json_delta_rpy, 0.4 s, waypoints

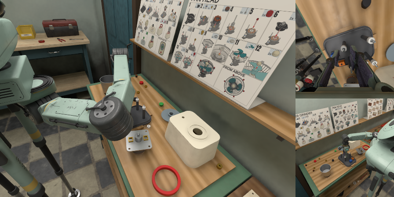R 572 39 132, 0 -1 -100, 95 -31 0, 31. Base. Camera 365 -591 615, 40 71 -58, 88 -47 3

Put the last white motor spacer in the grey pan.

{"arm": {"position": {"x": 25.1, "y": -68.1, "z": 19.4}, "rotation": {"roll": -5.0, "pitch": 0.5, "yaw": 10.1}}, "base": {"forward": 0.0, "left": -0.1, "turn_left": 0.0}}
